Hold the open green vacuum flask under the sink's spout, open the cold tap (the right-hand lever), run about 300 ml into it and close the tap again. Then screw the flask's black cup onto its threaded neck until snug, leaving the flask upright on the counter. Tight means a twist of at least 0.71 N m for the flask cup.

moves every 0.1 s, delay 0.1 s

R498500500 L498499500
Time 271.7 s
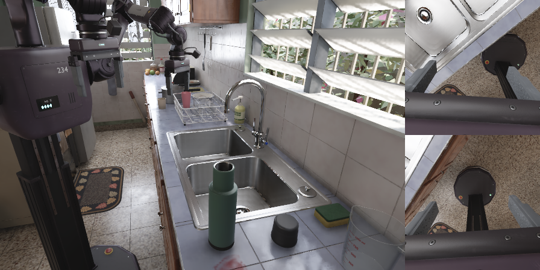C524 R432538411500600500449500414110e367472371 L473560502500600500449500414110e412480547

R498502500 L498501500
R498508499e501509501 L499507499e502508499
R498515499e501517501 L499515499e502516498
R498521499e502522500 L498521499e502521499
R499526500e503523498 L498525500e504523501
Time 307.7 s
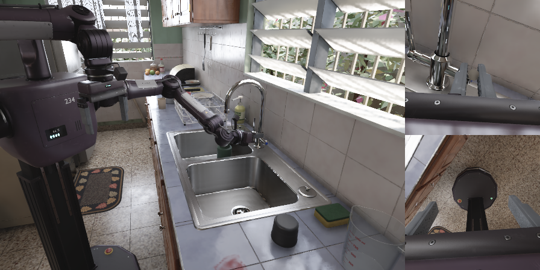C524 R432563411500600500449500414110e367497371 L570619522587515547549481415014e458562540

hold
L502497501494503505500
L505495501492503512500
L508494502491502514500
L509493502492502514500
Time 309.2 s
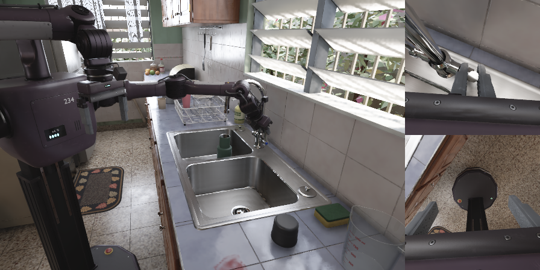C524 R432563411500600500449500414110e367497371 L578616524552576538556503417014e468558517

L512494502e503502474
L512496502496501496500e501502490
L513497503496500496500e500504502
L509498503e500504506
L507498502496500496500e500504505
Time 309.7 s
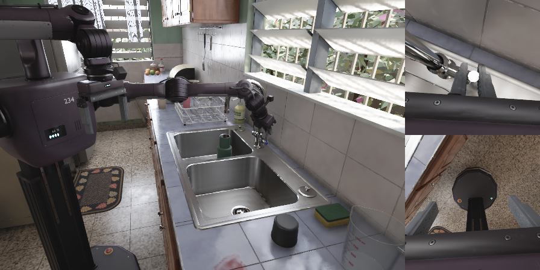C524 R432563411500600500449500414110e367497371 L580617525547580537556505417014e470558503

L507498502e500503504
Le500501503
hold
L507498502496500495540
L507498502496500495540
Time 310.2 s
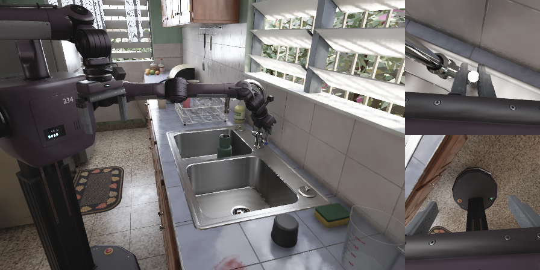C524 R431563410500600500449500414110e367497371 L581617525547580537555506417014e470559503

L507498502496500496540
L507498502495500496540
L501502501497500497540
L498498500499500498536
hold
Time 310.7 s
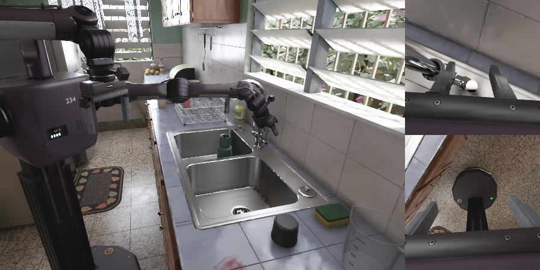C524 R433563411500600500449500414110e368497371 L584617526549580535556502417054e470559505

L494496497
hold
hold
R500500501
hold
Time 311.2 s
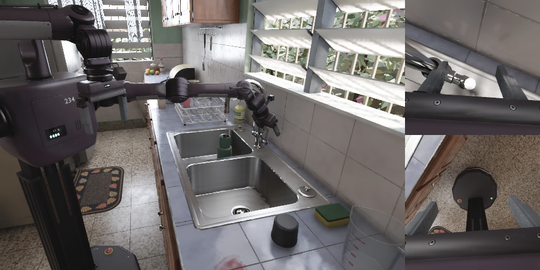C524 R432563411500600500449500414110e367497371 L583616525550580534555501417074e470559504

hold
hold
hold
hold
hold
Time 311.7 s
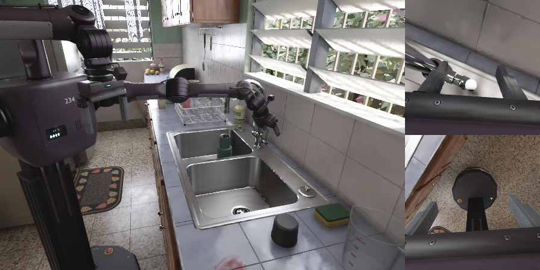C524 R432563411500600500449500414110e367497371 L583616525550580534556501417074e470559504

L495493498499500498500e500502506
L492489496e499503515
L485487494499500499500e496505528
L480484491499500498500
L479482490499500497500
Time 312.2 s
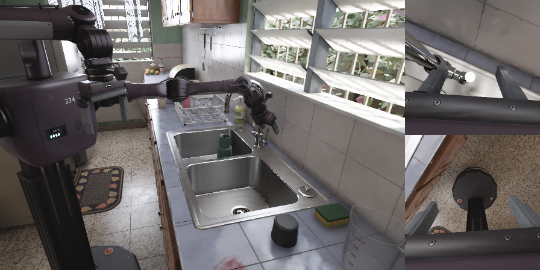C524 R432563411500600500449500414110e367497371 L580612523552579533556499417074e469560513

L475484487499501496500
L470487483500502495500
L465493481502503495500
L460500479503504494500
L457506480504505493500
